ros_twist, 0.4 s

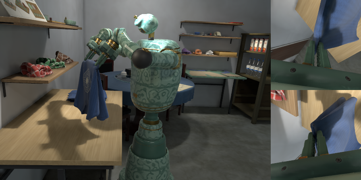R 450 -123 1226, 62 1 -79, -79 0 -62, 7. L 453 106 1227, 62 0 -79, -79 -1 -62, 7. Base. Camera 814 1200 1397, -47 -84 -26, -88 47 5

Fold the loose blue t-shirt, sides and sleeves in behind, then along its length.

right_twist: {linear: {x: 0.000, y: 0.000, z: 0.000}, angular: {x: 0.00, y: 0.00, z: 0.00}}
right_gripper: {position: 0.006}
left_twist: {linear: {x: 0.000, y: 0.000, z: 0.000}, angular: {x: 0.00, y: 0.00, z: 0.00}}
left_gripper: {position: 0.005}
cmd_vel: {linear: {x: -0.029, y: -0.081}, angular: {z: -0.094}}
